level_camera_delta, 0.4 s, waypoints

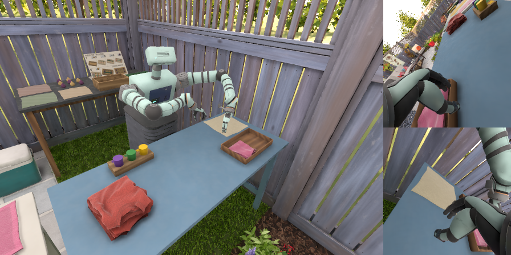R 86 669 1186, 6 100 1, 96 -6 27, 37, tips 13 15 104, 18 64 105, 3 64 105. L 250 677 1075, -1 100 -5, 26 5 96, 36, tips 13 -15 105, 18 -64 105, 3 -64 105. Base. Camera 775, 2 53 85, 100 -4 0

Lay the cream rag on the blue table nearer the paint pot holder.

R562565637500478502501t500500500i500500500m500500500 L534558575505542497500t500500500i500500500m500500500 B500500500
